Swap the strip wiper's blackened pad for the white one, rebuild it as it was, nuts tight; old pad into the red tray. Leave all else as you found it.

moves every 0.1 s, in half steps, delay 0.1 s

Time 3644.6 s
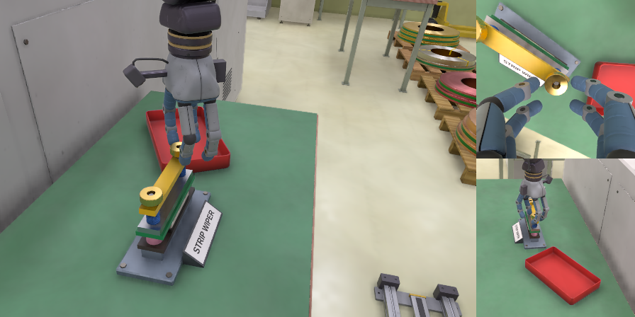C533 R488576377500600500476500597040t518472647i518528647m482527646r482473647e540456323

R500500484500610500500
R496500484500610500500
R494500485498610500500
R490500487498612500500
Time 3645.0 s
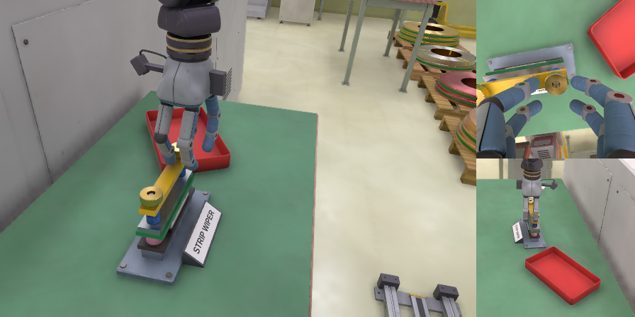C533 R487576373500600500550500586040t518472647i518528647m482527646r482473647e540455321

R488500487500610500500
R485500490500610500500
R485500494498610500500
R484502498498612500500
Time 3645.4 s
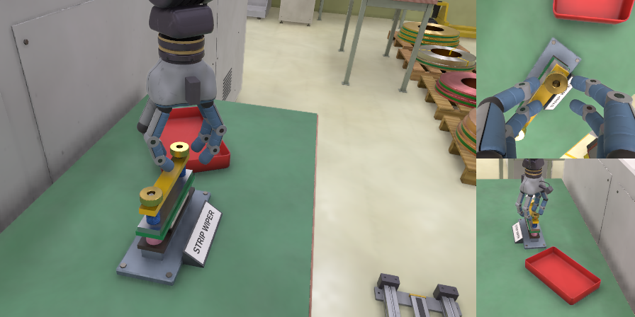C533 R484576371500600500596500526040t518472647i518528647m482527646r482473647e539455321

R484500500500612498500
R486500500500588498500
R492500501500546500500
R498500500
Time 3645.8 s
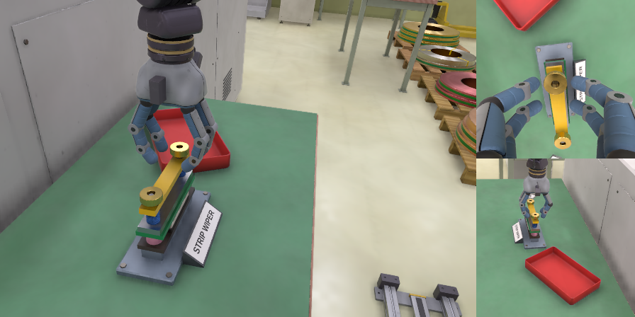C533 R482576371500600500595500468040t518472647i518528647m482527646r482473647e537456321

hold
hold
Rt500504500i500496500m500497500r500504500
Rt500506500i500495500m500495500r500505500
Ri500495500r500505500
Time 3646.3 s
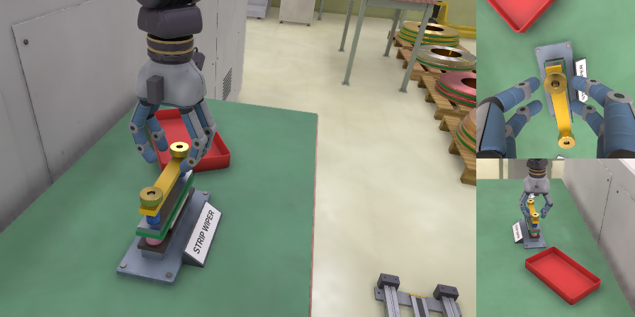C533 R482576371500600500595500468037t518474647i518527647m482526646r482474647e537456321

Rt500506500i500495500m500495500r500505500
Rt500505500i500495500m500495500r500505500
Rt500501500i500495500
Rt500504499i500495499m500496499r500504499
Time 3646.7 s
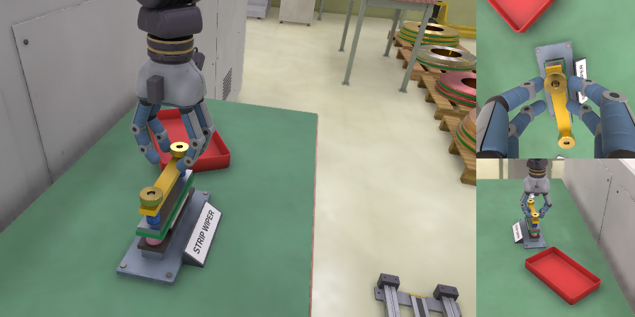C533 R482576372500600500595500468027t518479647i518522647m482521646r482480647e537456321

Rt500508497i500489496m500491497r500509496
Rt500513495i500484494m500486495r500515494
Rr500512495
R500500500500496500500t500514495i500483494m500491497r500509497
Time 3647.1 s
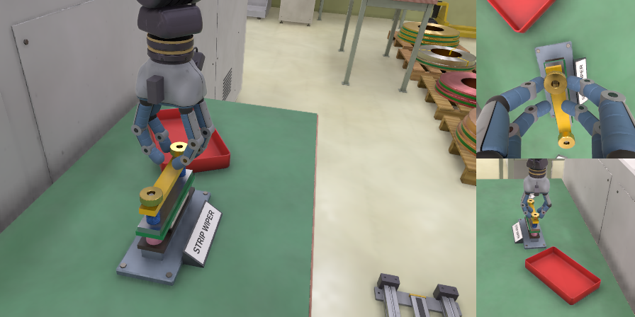C533 R482576371500600500595500468024t518480647i518520646m482513644r482488644e537456321

R502500500500486500500t500513496m500497499r500503499
R506500499500468500500t500512496i500485495m500499500r500501500
R508498499500448500500t500510497i500487496m500501501r500499501
R512500501500426500500t500509497i500489496m500503501r500497501
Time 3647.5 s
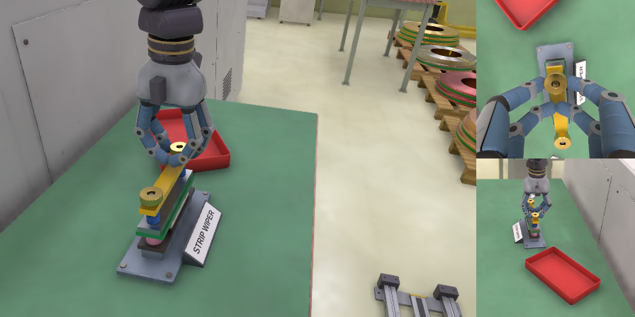C533 R482576371500600500598500482024t519480647i518521646m482507642r482493642e538455321

R514500502500406500500t500508498i500490497m500504501r500496502
R517500506500392500500t500506498i500492497m500505501r500495502
R515498506502388500500t499505498i500493498m500505501r500495502
R513500511502388502500t499505498m500504501
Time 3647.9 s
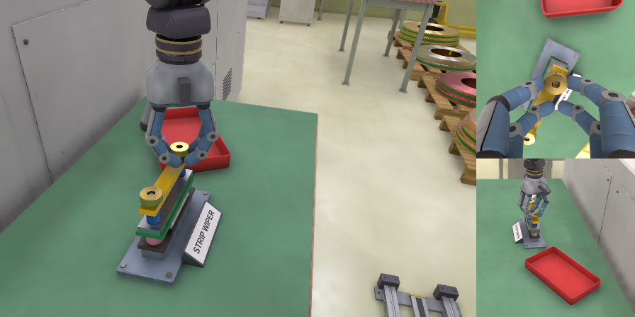C533 R485576372500600500589500546025t519480647i518521646m482512644r482489644e539455321

R512500513500388502500t499507498i500491498m500501501r500499500
R510500515500386500500t500509497i500486496m500496499r500504498
R508500515502386500500t500512496i501483494m500491497r500509497
R502500518502386500500m500492497r500508497
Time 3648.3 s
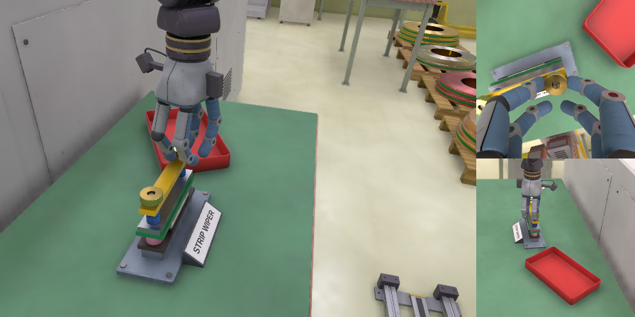C533 R488576374500600500530500596024t519481647i518521647m482512644r482489644e540455322

R498500518502388500500t499510497i501485495m500497499r500503499
R498500516500388500500t499509497i501488496m500502501r500498501
R494498515500386500500t499507498i501491498m500505502r500495502
R491500513502386500500t499506498i501493498m500506502r500494502
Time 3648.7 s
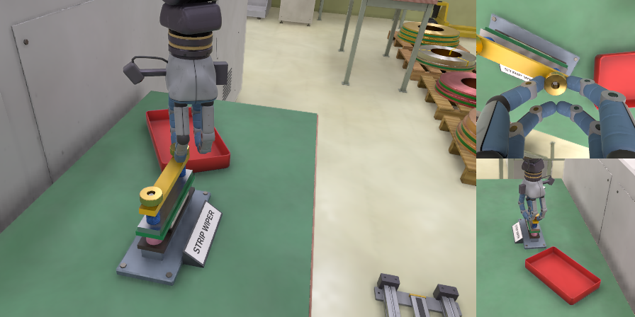C533 R487576378500600500454500589024t519480647i518520646m482508643r482492643e539456324

R489500513502386500500t499505499i501495499m500506502r500494502
R485500508500386500500t499504499i501495499m500505502r500495502
R483500508500386500500i501493498m500502501r500498501
R482500502502388500500t499505498i502494498
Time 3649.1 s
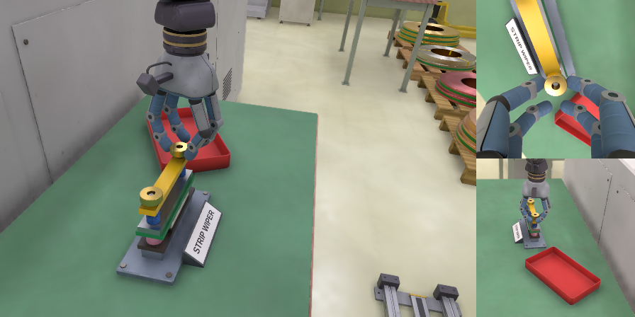C533 R485576380500600500404500529025t519480647i518521647m482515645r482486645e538458326

R482500500502388502500i502493498
R483500496502388502500t500506498i502494498
R483500494500388500500t500508498i502492498m500497499r500503499
R485500490502386500500t500510497i502489497m500495498r500505498
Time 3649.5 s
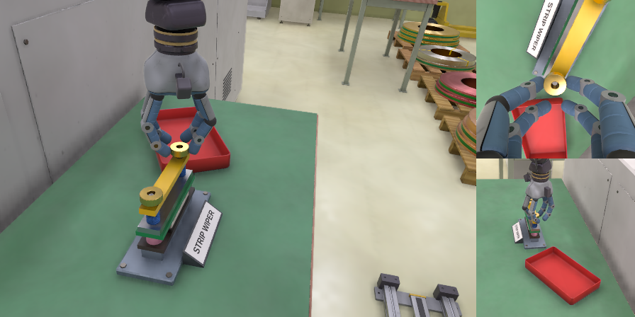C533 R482576380500600500407500462025t519479647i518521647m482515645r482486645e536458326

R486500487500386500500i502489497m500495498r500505498
R490498483500388500500t499509497i502490497m500498499r500502499
R492500485500388502500t499508497i502493497m500501500r500499500
R496500482502386502500t499507498i502494498m500503501r500497501
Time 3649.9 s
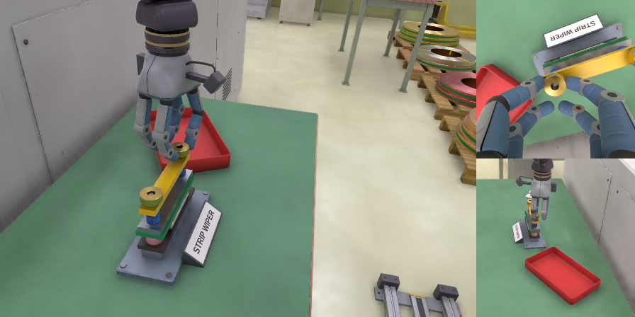C533 R479576377500600500471500404024t519479647i518520646m482511644r482490643e535458324

R500500482502386500500t499506498i502495498m500504501r500496501
R500500484502398500500t499507498i502493499m500501501r500499501
R505500487500418500500t499509497i503491497m500498499r500502499
R503500492500446500500t499511496i503487496m500495498r500505498
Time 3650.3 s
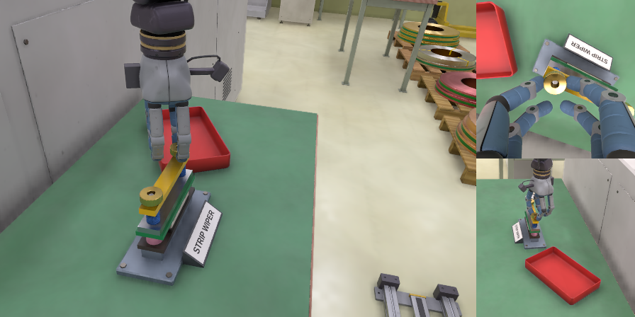C533 R479576374500600501543501410026t519479647i518521647m482514645r482487645e536457322

R502500496500474500500i503488496
Rt499510497i503489497m500498500r500502500
Ri503489496
Rt500509498i503490497m500501501r500499501
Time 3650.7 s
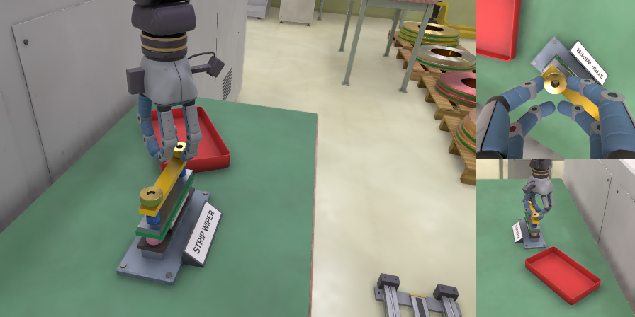C533 R480576373500600500558500419024t518480647i518520646m482510644r482491643e536457322

R500500500500504500500t500504499i501495499
R500500500500508500500t500500499i500500501m500500499r500500499
R498500502500520500500t500500499i500501500
R498500504498534500500t500500499m500501499r500499499
R497500508498558500500t500499500i500501499m500502500r500498500
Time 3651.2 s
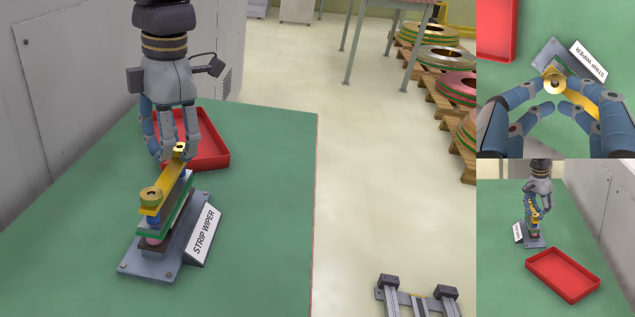C533 R479576374500600500550500413027t519478647i518521647m482510643r482491643e536457323

R497500512500586500500i500501500
R498500514500606498500t500496500i500505500m500506501r500494501
R500500516498612500500t500492499i500508500m500513502r500486502
R504500518498614500500i500506500m500514503r500485503
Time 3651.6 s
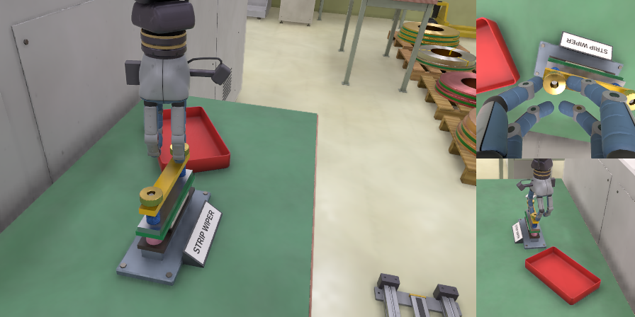C533 R479576376500600500491500400033t519475647i518524647m482513643r482488643e535458324

R508500517500614500500t500497500i500503500m500511503r500488503
R512502515500612498500t500501500m500507502r500493502
R513500511500612500500
R515500508498614500500r500498500
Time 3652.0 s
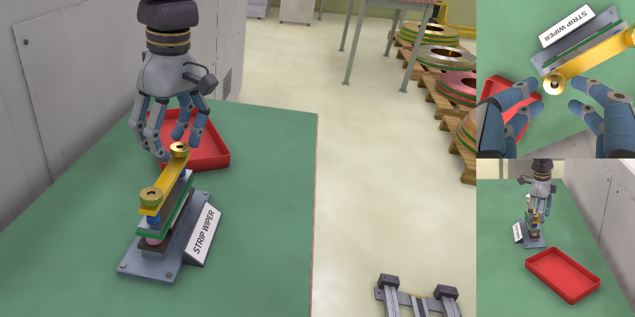C533 R481576379500600500423500437041t519471646i518528647m482526647r482474646e536458326

R515500504498614500500
R516502502498612500500r500499500
R518500500500612500500
R518500496500614500500
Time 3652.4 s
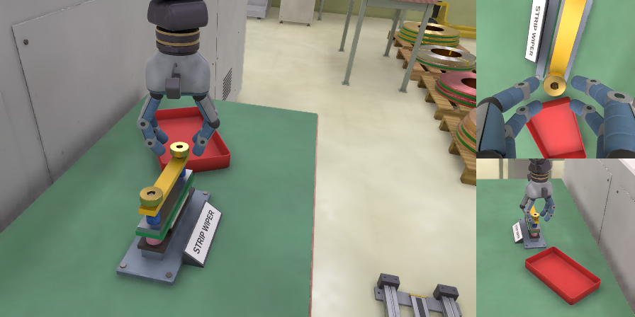C533 R484576380500600500401500511041t519472646i518528647m482527647r482472646e538457325

R515500492498614498500
R513500490498612500500
R511500489500612500500
R507500489500590500500
